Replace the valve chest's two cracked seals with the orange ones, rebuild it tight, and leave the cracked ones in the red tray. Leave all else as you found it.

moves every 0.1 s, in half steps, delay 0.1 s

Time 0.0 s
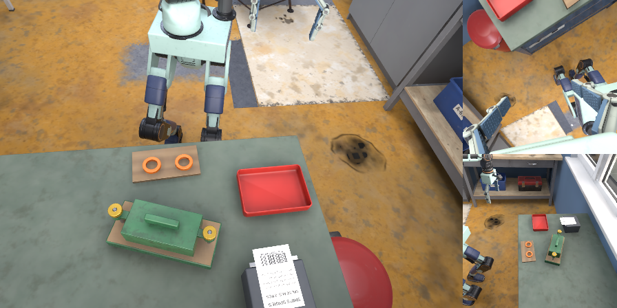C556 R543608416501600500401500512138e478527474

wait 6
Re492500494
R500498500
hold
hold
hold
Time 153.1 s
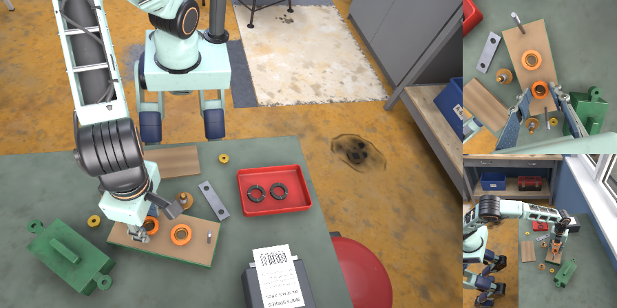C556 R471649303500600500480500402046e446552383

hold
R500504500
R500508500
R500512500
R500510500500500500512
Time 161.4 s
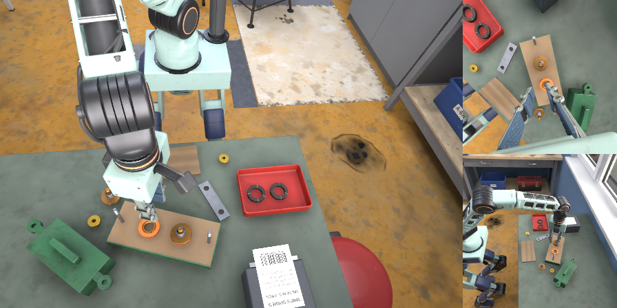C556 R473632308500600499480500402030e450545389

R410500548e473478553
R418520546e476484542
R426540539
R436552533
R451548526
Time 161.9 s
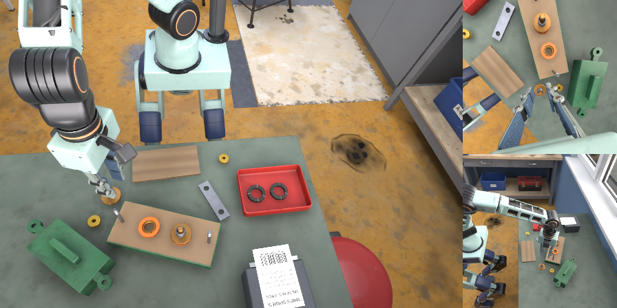C556 R451637320501600500480500402030e442540402

R466534518
R482516509
R494506504
R499502502
hold
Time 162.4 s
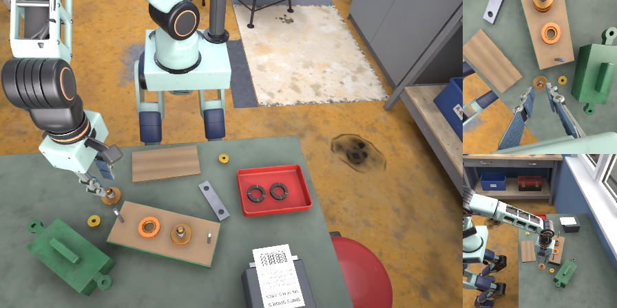C556 R445644324501600500480500402030e439540404

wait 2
R500510500
R500520500
R501526498
R501528498
R500526500
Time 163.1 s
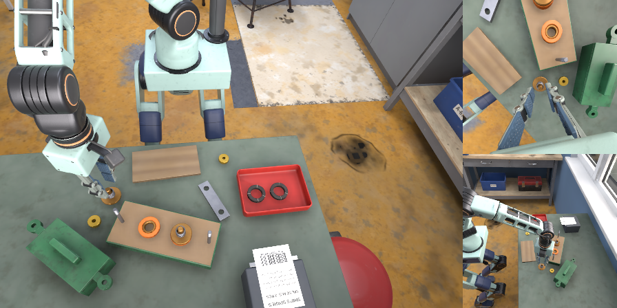C556 R445647324500600500480500402030e438541403

R500518500
R500508500
hold
hold
R500500500499500502470
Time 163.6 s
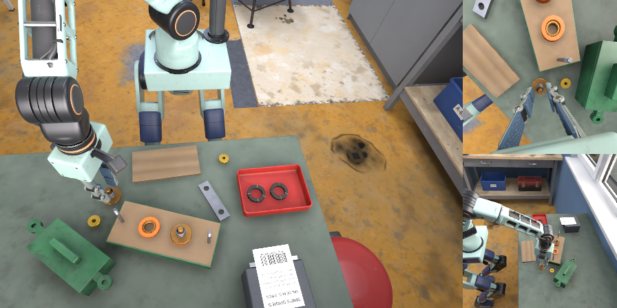C556 R445651323500600500480500402030e437542401

hold
R500500500500500500500
hold
hold
hold
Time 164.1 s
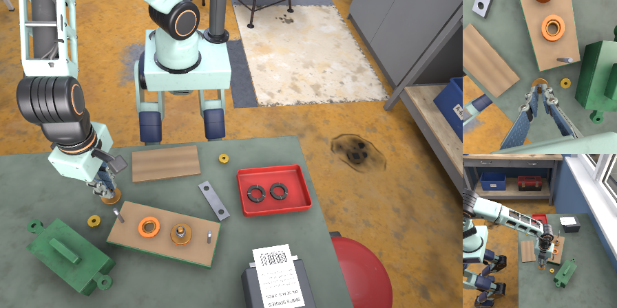C556 R445651324500600500480500402011e438542401

hold
hold
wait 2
R500486500
R504468497
R514442489
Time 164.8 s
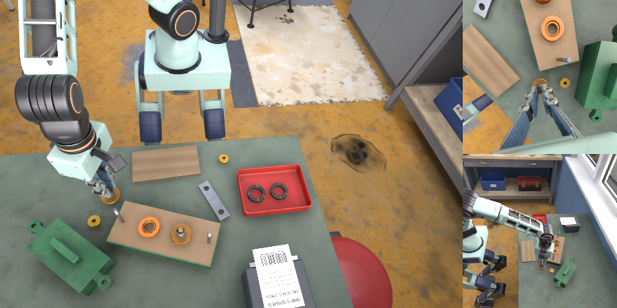C556 R445649323500600500480500402011e438542402

R526424480
R540414471
R547420466
R559436456e514512469
R567458449
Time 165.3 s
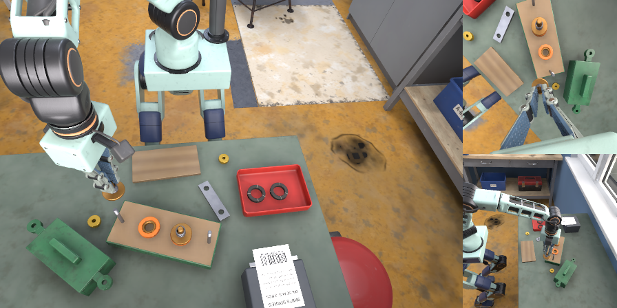C556 R454629316500600500480500402011e443539402

R568498445
R567534449
R550558460
R531560475
R512546490
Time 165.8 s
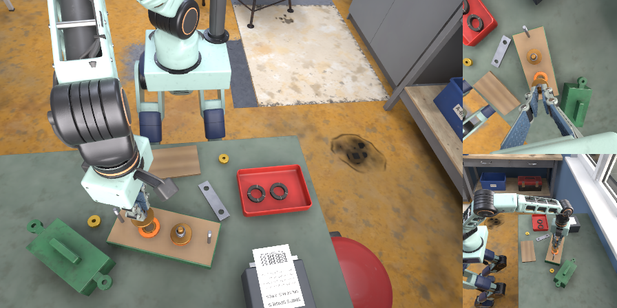C556 R470635304499600501480501402011e447547387

R504528497
R500512500
hold
R500500500
hold
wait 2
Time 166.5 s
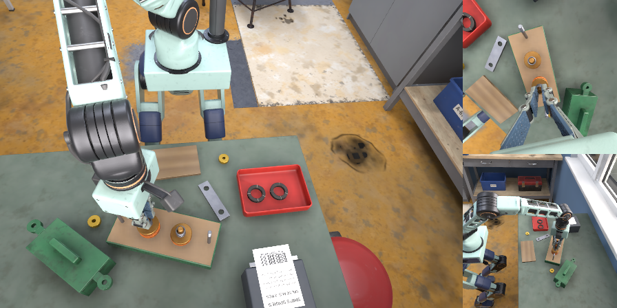C556 R471640303500600500480500402011e447549385

hold
R500506500
R499514502
R499518502
R500514500
R500508500
R500504500
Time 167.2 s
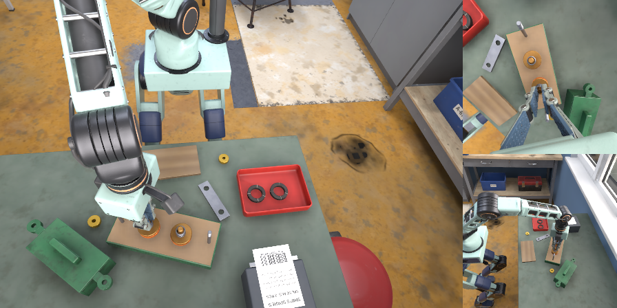C556 R471643303500600500480500402011e447550384

hold
hold
R500504500500500500519
hold
hold
hold
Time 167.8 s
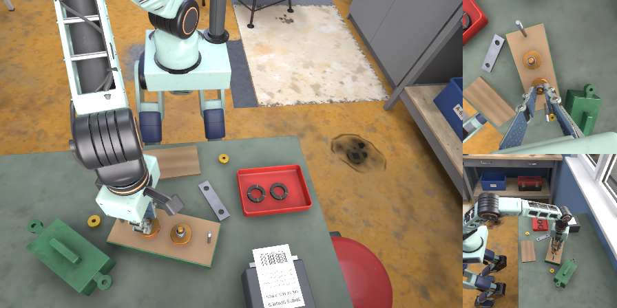C556 R471644303500600500480500402027e447550384

hold
hold
R500490500
R500474500
R512464508500508500512
R531464518500520500500
